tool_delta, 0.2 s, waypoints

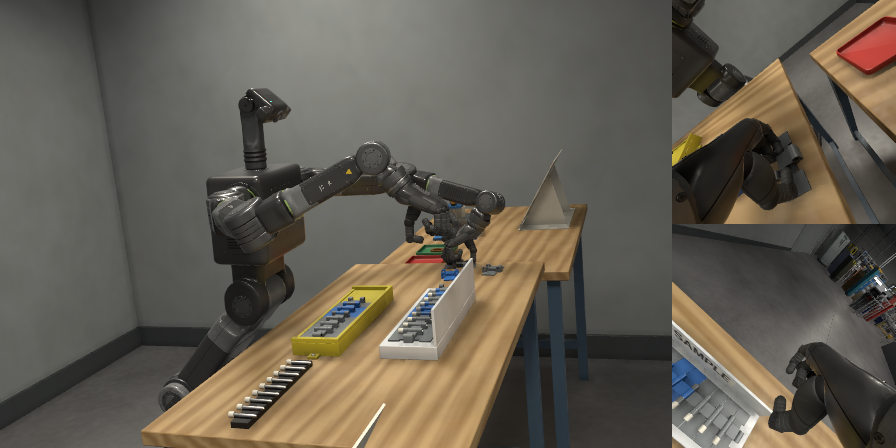R 167 348 1555, 0 100 0, 98 0 -19, 21, tips 17 22 106, 17 73 107, 6 44 74, -10 40 66, -22 39 60. L 316 580 2240, 0 100 0, 97 0 -23, 11, tips 17 -28 106, 18 -64 107, 6 -44 74, -10 -40 66, -21 -39 59. Base. Camera 580, -2 18 98, 99 11 0

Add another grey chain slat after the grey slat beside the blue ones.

R501500500500500500501t500500500i500500500m500501500r500500501l500500500 L500500498500500500489t501492497i501507498m500500497r500500497l501500497 B500500500
